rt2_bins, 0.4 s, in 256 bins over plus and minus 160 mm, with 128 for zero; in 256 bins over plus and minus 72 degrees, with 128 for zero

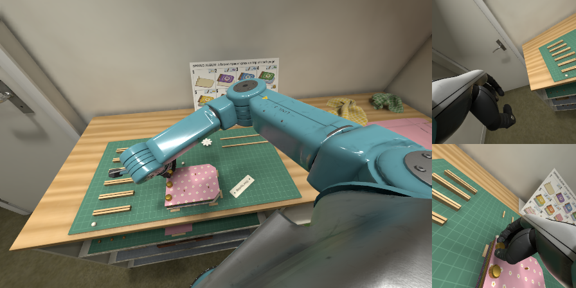R 477 -95 57, 0 2 -100, 74 -67 -1, 11, tips 15 33 124, 23 59 125, 5 60 125. L 362 417 355, 0 0 -100, -100 0 0, 13, tips 17 -27 107, 17 -67 108, 6 -44 74. Base. Head -37 47. Camera 141 -48 519, 54 -41 -73, -60 -80 0

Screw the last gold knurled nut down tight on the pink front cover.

0 128 127 129 128 128 102 255 127 127 129 128 128 128 128 128 128 128 128 128 128 128 128 220 128 128 128 128 128 128 128 128 128 128 128 128 128 128
